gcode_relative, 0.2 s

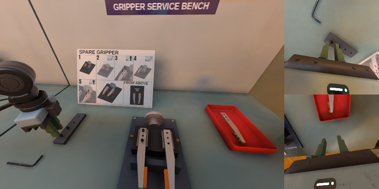R 355 -358 154, -1 -1 -100, 1 -100 1, 36. L 447 310 59, 0 0 -100, 96 28 0, 19. Base. Head 0 35. Camera 225 0 373, 82 0 -57, 0 -100 0

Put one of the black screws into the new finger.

T2 G91 G1 X0.8 Y-0.3 Z-13.8
